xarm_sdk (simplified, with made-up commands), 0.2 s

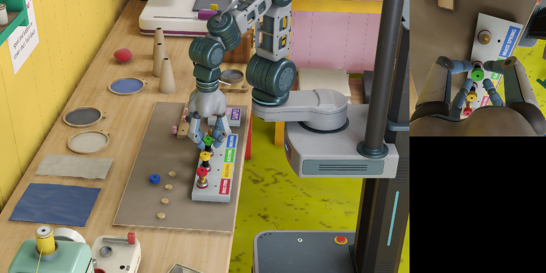R 407 211 84, 0 0 -100, -79 61 0, 40, tips 0 -30 157, 30 0 157, 0 30 157, -29 0 157. Base. Camera 366 1797 1096, 3 -84 -54, -100 -2 -1
arm.set_servo_cartesian([406.8, 210.7, 83.5, 179.9, -0.1, -127.7])
arm.set_gripper_position(214)
arm.move_thumb(0.0, -29.6, 156.9)
arm.move_index(29.6, 0.0, 157.2)
arm.move_middle(0.0, 29.7, 157.0)
arm.move_ring(-29.5, 0.0, 157.0)
base.move(0.0, 0.0, 0.0)

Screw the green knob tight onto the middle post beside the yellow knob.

arm.set_servo_cartesian([407.1, 210.5, 83.5, 179.9, -0.1, -99.2])
arm.set_gripper_position(175)
arm.move_thumb(0.0, -25.6, 156.9)
arm.move_index(25.6, 0.0, 157.3)
arm.move_middle(0.0, 25.7, 157.0)
arm.move_ring(-25.5, 0.0, 157.0)
base.move(-0.1, 0.0, 0.0)
